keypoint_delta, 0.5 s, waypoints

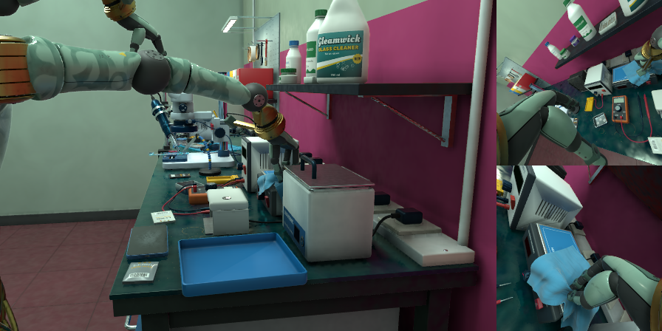R 77 199 881, 0 100 0, 77 0 64, 0, tips 12 30 104, 17 41 105, 3 40 105. L -218 -39 917, 0 100 0, -59 0 -81, 81, tips 13 10 103, 18 -89 104, 3 -89 105. Camera 1045, 0 19 98, 100 1 0

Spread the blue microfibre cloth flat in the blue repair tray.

R481464496497501498504500504t501510497i499493497m500498499 L497499499501499500501499500
